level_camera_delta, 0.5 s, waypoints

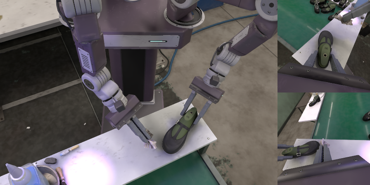R 20 768 376, 57 72 -40, -69 15 -71, 4. L 190 812 483, -44 75 -49, -77 -3 64, 47. Camera 859, 0 81 59, 100 0 0

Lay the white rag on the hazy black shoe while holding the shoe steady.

R594508529503490495496 L500500500500500500491
